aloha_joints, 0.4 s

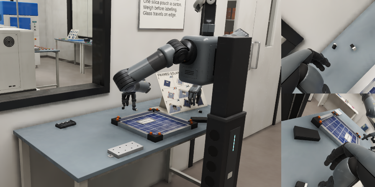R joints 66 102 -123 116 -34 35 55, 297 -295 75, 0 0 -100, -9 100 0, 39, tips 17 19 124, 26 75 125, 6 74 125, -13 40 66. L joints 28 59 -65 120 14 -59 70, 502 133 76, 0 -1 -100, -98 18 0, 79, tips 17 2 124, 28 -93 125, 6 -93 125, -13 -40 66. Torso joints 728. Base. Camera -853 1375 620, 69 -68 -24, -69 -72 4
[0.490, 1.029, -1.134, 2.095, 0.245, -1.026, 1.223, 0.82, 0.017, 0.002, 0.124, 0.028, -0.093, 0.125, 0.006, -0.093, 0.125, -0.013, -0.040, 0.066, 1.154, 1.781, -2.150, 2.028, -0.599, 0.613, 0.955, 0.41, 0.017, 0.019, 0.124, 0.026, 0.075, 0.125, 0.006, 0.074, 0.125, -0.013, 0.040, 0.066, 0.728, 0.000, 0.000, 0.000]

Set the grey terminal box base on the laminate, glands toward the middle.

[0.422, 1.230, -1.039, 2.005, 0.366, -0.804, 1.173, 0.77, 0.017, -0.002, 0.125, 0.028, -0.092, 0.125, 0.006, -0.090, 0.125, -0.013, -0.040, 0.065, 1.152, 1.778, -2.150, 2.026, -0.597, 0.610, 0.952, 0.41, 0.017, 0.019, 0.124, 0.026, 0.075, 0.125, 0.006, 0.074, 0.125, -0.013, 0.040, 0.067, 0.730, 0.000, 0.000, 0.000]
